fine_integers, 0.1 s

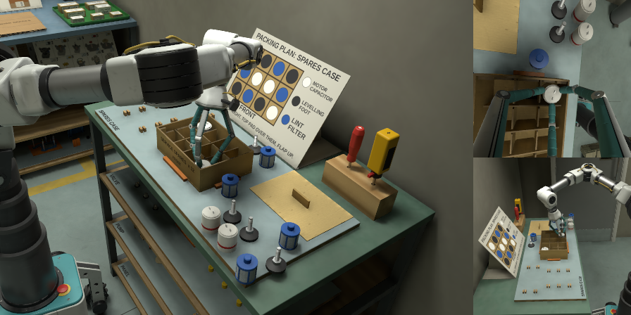R 492 -231 82, -21 -21 -96, -95 27 15, 36, tips 0 -24 200, 21 12 200, -21 12 200. Base. Camera 111 -1102 764, 39 72 -57, 90 -44 7
49152,-23144,8228,17357,-22539,595,3601,0,-2445,19984,2099,1212,19961,-2136,1206,19958,0,0,0

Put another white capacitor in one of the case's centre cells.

49185,-23068,8506,17355,-22533,596,3585,0,-2438,19987,2125,1239,19969,-2084,1187,19966,-14,15,-4
